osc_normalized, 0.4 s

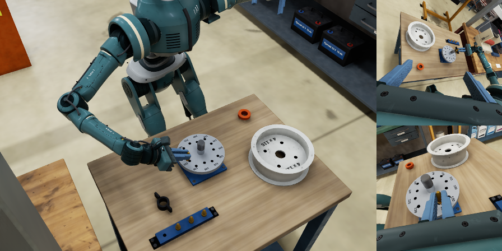R 476 -304 135, 27 83 -49, 95 -31 -1, 10. L 326 237 428, 49 -64 -59, -49 -76 43, 110. Base. Camera 1050 -805 1137, -50 44 -75, 66 75 0

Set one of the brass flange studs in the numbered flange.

[-0.014, 0.050, -0.041, 0.115, -0.036, 0.288, 1.00, 0.000, 0.000, 0.000, 0.000, 0.000, 0.000, -1.00, 0.000, 0.000, 0.000]
